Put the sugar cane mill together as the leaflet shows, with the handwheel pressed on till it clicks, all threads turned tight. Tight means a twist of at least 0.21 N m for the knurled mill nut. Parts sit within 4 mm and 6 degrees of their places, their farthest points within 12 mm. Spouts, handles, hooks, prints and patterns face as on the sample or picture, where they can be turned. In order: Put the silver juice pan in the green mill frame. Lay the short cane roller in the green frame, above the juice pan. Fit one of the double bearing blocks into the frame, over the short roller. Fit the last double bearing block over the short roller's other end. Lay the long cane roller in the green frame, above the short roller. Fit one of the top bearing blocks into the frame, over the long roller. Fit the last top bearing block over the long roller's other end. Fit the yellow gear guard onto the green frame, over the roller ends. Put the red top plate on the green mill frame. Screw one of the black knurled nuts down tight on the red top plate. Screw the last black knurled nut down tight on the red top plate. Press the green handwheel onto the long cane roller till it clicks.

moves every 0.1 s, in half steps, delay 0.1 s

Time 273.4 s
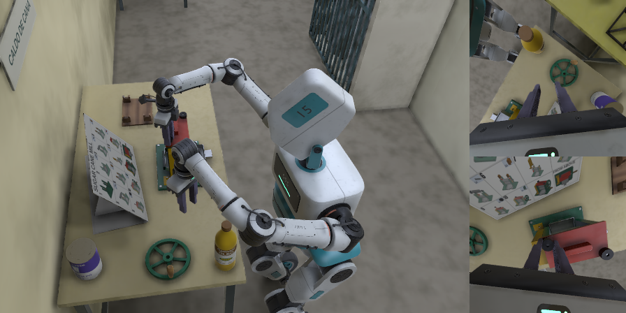C547 R446813551500600500534500594027e505758595 L472799462500600500439500421039e525758416

R497500499500606500500
R497500499500606500500
R497500499500606500500
R497500499500606500500e501502502
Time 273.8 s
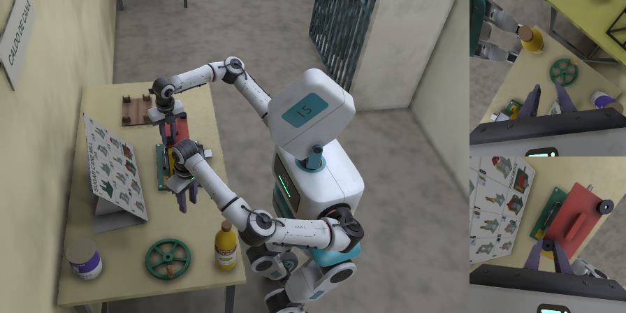C547 R446813551500600500591500543027e506756595 L472799462500600500439500421039e525758416

R497500499500606500500
R497500499500604500500
R497500499500588500500
R497500499500562500500
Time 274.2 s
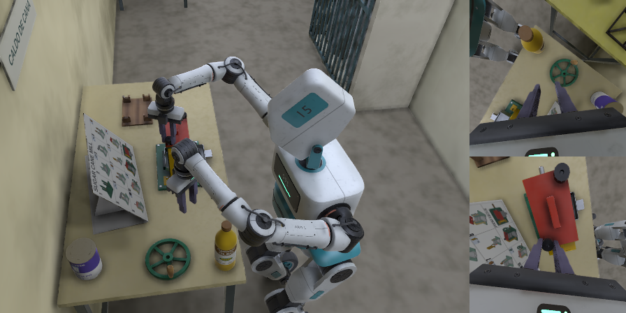C547 R446813551500600500595500468027e506756595 L472799462500600500439500421039e525758416

R497500499500546500500
R499500498500542500500
R499500498500540500500e509472492
R499500498500532500500e515454483
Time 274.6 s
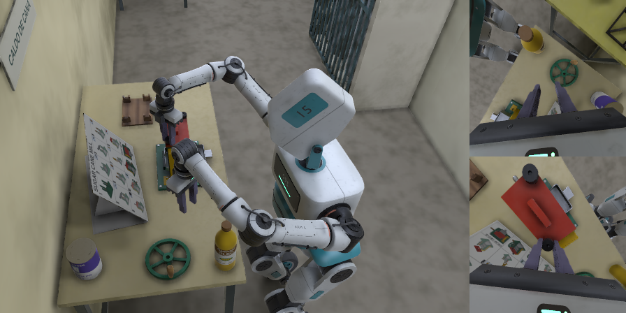C547 R445813551500600500577500437027e506756595 L472799462500600500439500421039e525758416

R499500498500518500500
hold
hold
hold
R499500498500500500511
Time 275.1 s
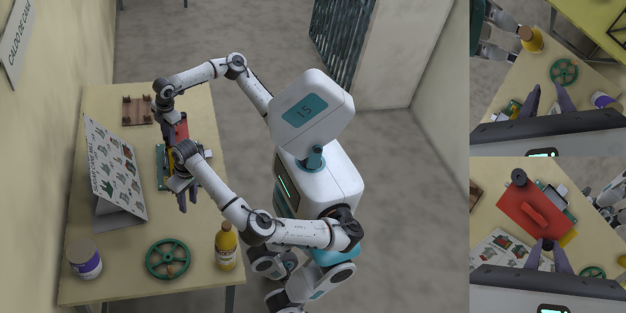C547 R445813551500600500569500428027e508750593 L472799462500600500439500421039e525758416

hold
hold
R500500500
R501500502500480500500
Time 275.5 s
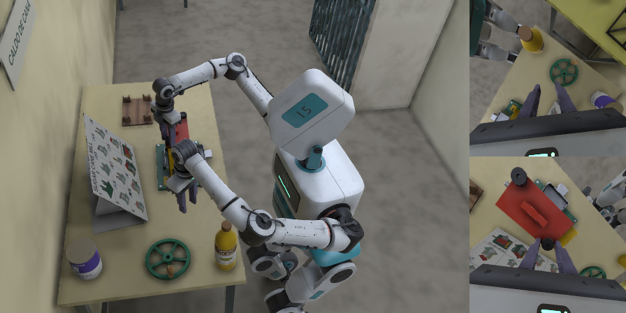C547 R445813551500600500569500428038e508750592 L472799462500600500439500421039e525758416

R501500502500438500500e490532514
R500500500500408500500
R499502503500398500500
R500500500500396500500
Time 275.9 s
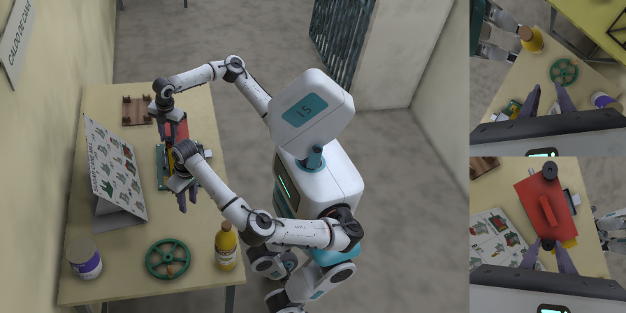C547 R445813551500600500595500470038e506754594 L472799462500600500439500421039e525758416

R500500500500396500500
R500500500500396500500
R500500500500396500500
R500500500500396500500e498504501
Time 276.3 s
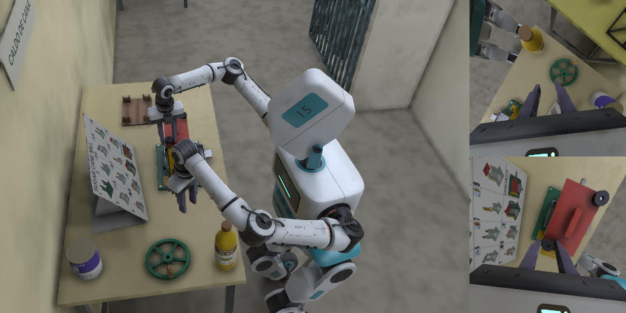C547 R445813551500600500588500547038e505757595 L472799462500600500439500421039e525758416

R500500500500398500500
R500500500500398500500
R500502500500396500500
R500500500498396501500e501504502
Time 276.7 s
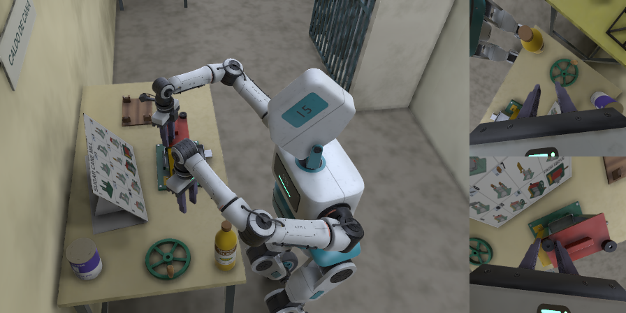C547 R445813551500600500530500595038e505759595 L472799462500600500439500421039e525758416

R500500500498396501500
R500498500500396500500
R500500500500396500500e497500499
R500500500500396500500
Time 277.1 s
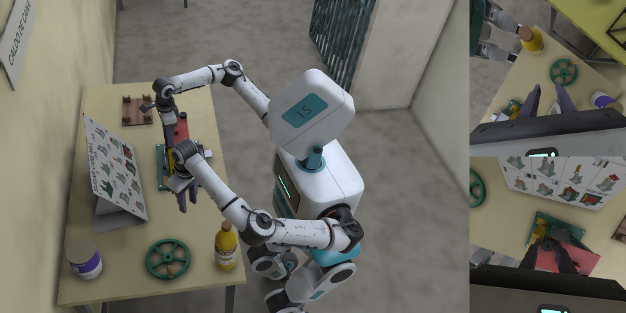C547 R445813551500600500453500588038e504760596 L472799462500600500439500421039e525758416

R500500500500396500500
R500502500500398500500e501504502
R500500500500398500500
R500498500500396500500
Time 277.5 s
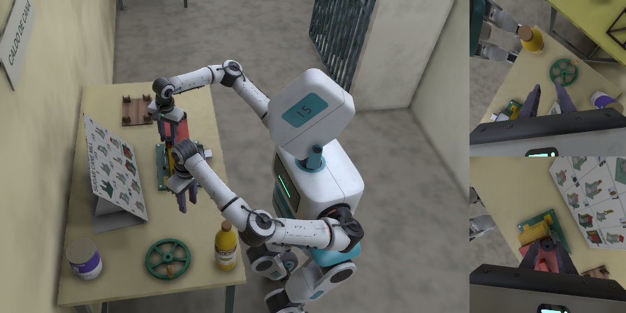C547 R445813551500600500405500530038e504761596 L472799462500600500439500421039e525758416

R500500500500396500500
R500502500500396500500e498504501
R500500500500396500500
R500500500500396500500
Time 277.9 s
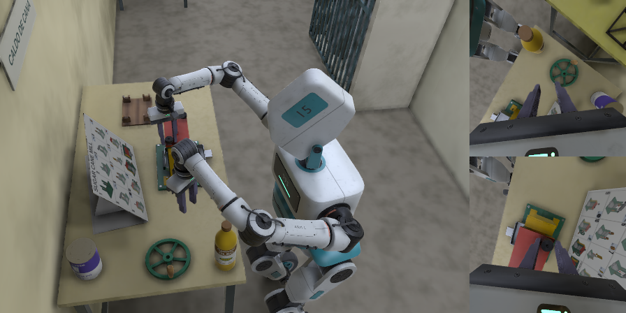C547 R445813551500600500412500453038e504762596 L472799462500600500439500421039e525758416

R500500500500396500500
R500500500500396500500e499500498
R500500500500398500500
R500500500500416500500
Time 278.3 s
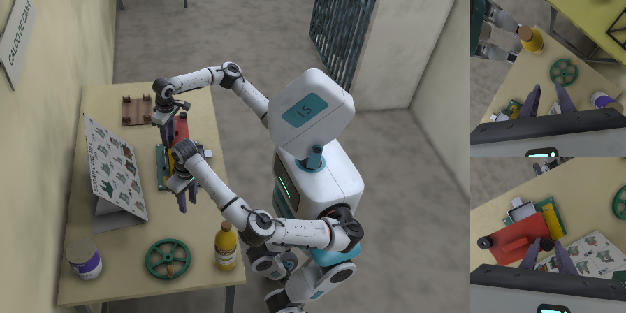C547 R445813551500600500470500404038e503763596 L472799462500600500439500421039e525758416

R500500500500456500500
hold
hold
R500500500502502499496
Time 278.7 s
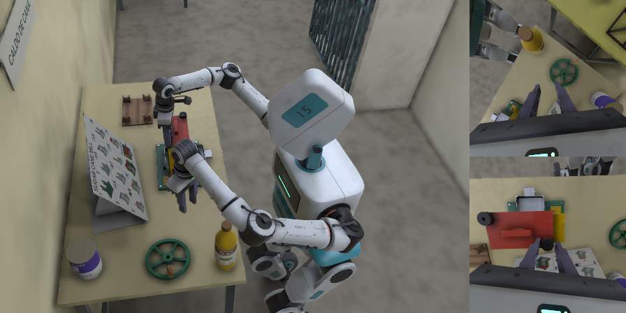C547 R445813551500600500499500400038e503764596 L472799462500600500439500421039e525758416

hold
R500500500500500500500
hold
R500500500
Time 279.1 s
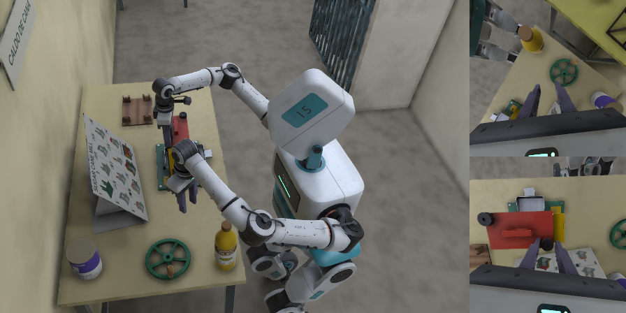C547 R445813551500600500499500400034e503764596 L472799462500600500439500421039e525758416

R500500500500500500496
hold
R500500500500500500496
hold
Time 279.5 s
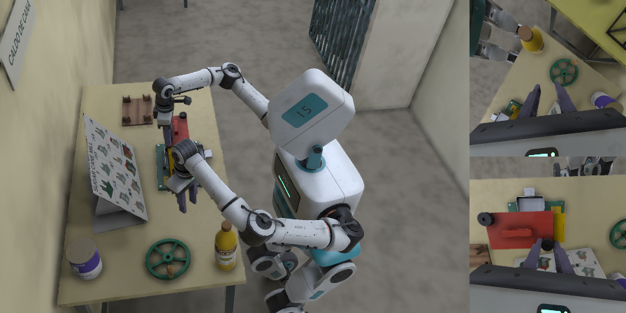C547 R445813551500600500499500400027e503764596 L472799462500600500439500421039e525758416

R499500498500500500496
hold
R499500498500500500496
R499500498500504500500
R499500498500540500500
R499500498500580500500
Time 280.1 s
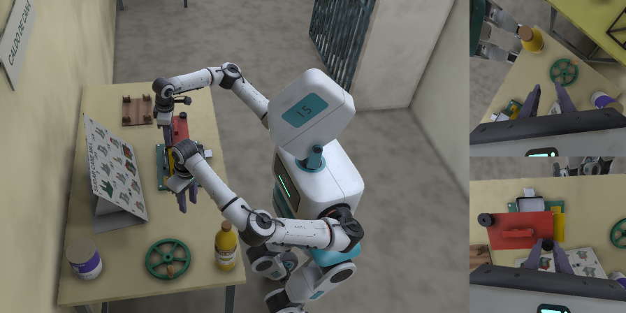C547 R445813551500600500494500400027e503764596 L472799462500600500439500421039e525758416

R499500498500600500500e506492501
R499500498500604500500
R499500498500604500500
R499500498500606500500
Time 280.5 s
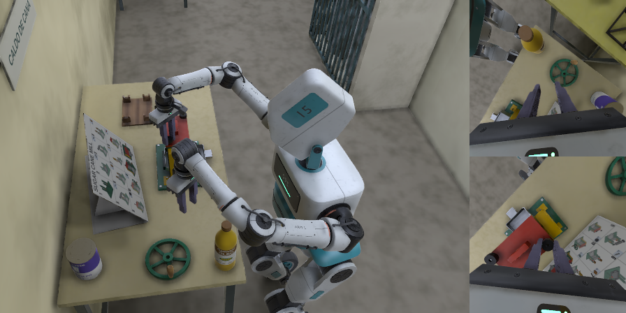C547 R445813552500600500428500430027e503763596 L472799462500600500439500421039e525758416

R499500498500606500500e501490497
R499500498500604500500
R498500497500604500500
R498500497500606500500e503490498
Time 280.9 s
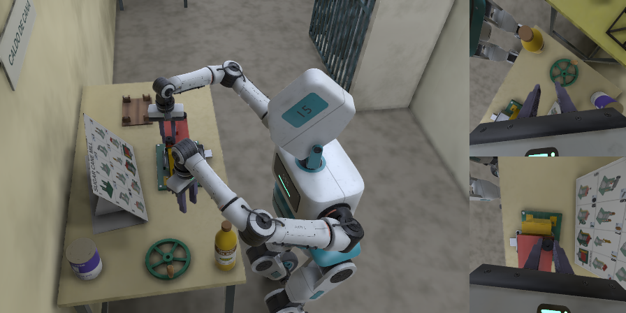C547 R446813552500600500400500501027e504762596 L472799462500600500439500421039e525758416

R498500497500606500500
R498500497500606500500
R498500497500606500500
R496500498500604500500e502488496
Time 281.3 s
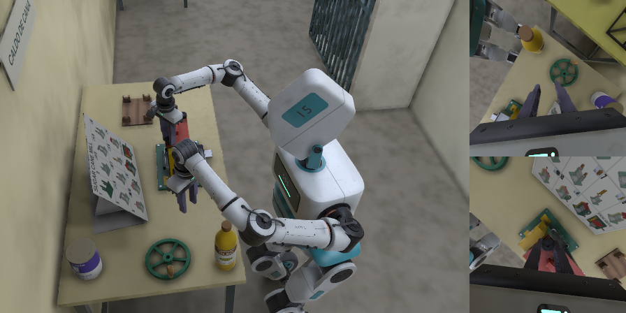C547 R446813552500600500430500572027e505761596 L472799462500600500439500421039e525758416

R496500498500604500500
R496500498500606500500
R496500498500606500500
R496500498500606500500
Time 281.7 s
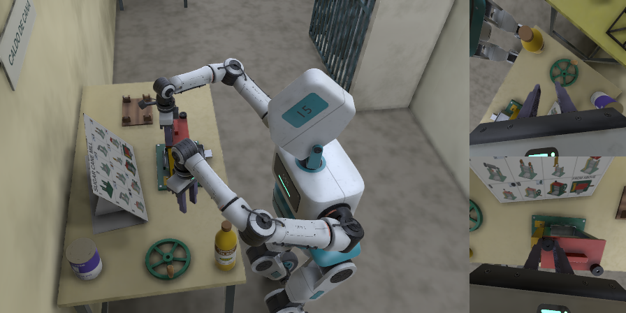C547 R446813551500600500501500600027e505759596 L472799462500600500439500421039e525758416

R496500498500606500500e501486494
R497500499500604500500
R497500499500604500500
R497500499500606500500
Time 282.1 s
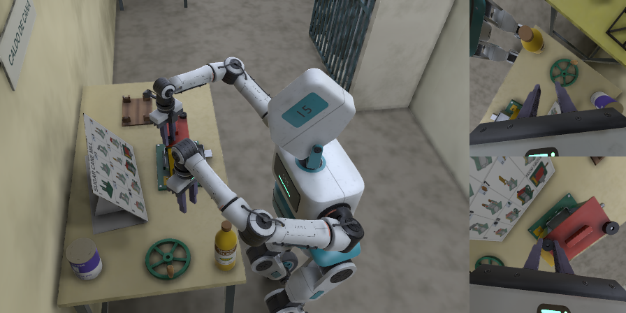C547 R446814551500600500571500570027e506757595 L472799462500600500439500421039e525758416

R497500499500606500500
R497500499500606500500
R497500499500606500500
R497500499500602500500
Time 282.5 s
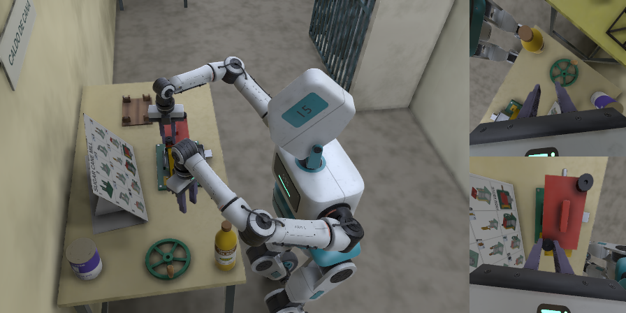C547 R446814551500600500600500499027e506756595 L472799462500600500439500421039e525758416

R497500499500580500500
R497500499500556500500
R500500500500544500500
R499500498500542500500
